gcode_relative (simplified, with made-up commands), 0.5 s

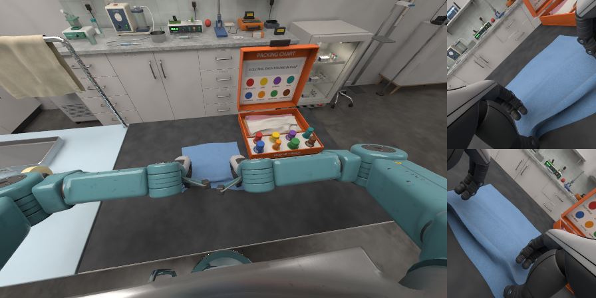R 401 -91 28, -3 0 -100, 100 1 -3, 41, tips 15 19 124, 21 75 125, 4 75 125. L 421 81 31, -2 0 -100, -100 -1 2, 40, tips 15 -19 124, 21 -74 126, 4 -74 125. Base. Head -8 52. Camera 156 -10 522, 61 -9 -79, -14 -99 0

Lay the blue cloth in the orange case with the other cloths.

T1 G91 G1 X0.6 Y0.1 Z-7.6 A0.0 B0.0 C0.0 S40.6
T2 G91 G1 X0.5 Y-0.1 Z-8.8 A0.0 B0.0 C0.0 S38.5
T2 M100 (thumb) -0.1 -1.5 0.0
T2 M100 (index) -0.1 2.7 0.8
T2 M100 (middle) 0.0 1.5 0.0
